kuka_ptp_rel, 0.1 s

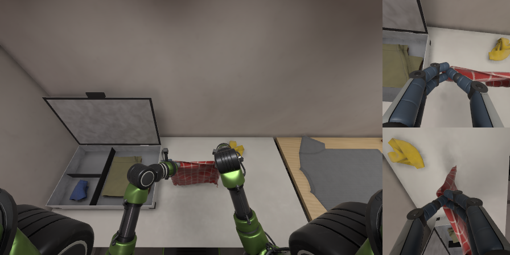R joints -22 -12 138 -23 -86 -151, 411 -138 336, 10 0 -100, -97 22 -9, 0, tips 0 -6 146, 12 4 148, -12 5 147. L joints -14 -24 141 32 -77 95, 409 102 336, 58 0 -82, 0 -100 0, 0, tips 0 8 145, 12 -3 146, -12 -3 146. Torso joints 813. Base. Head 0 52. Camera 106 0 1012, 62 0 -79, 0 -100 0

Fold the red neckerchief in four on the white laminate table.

R: PTP_REL {A1 0.54, A2 0.35, A3 -2.16, A4 0.24, A5 1.86, A6 0.28}
L: PTP_REL {A1 0.59, A2 1.22, A3 -2.40, A4 0.57, A5 0.09, A6 -0.63}
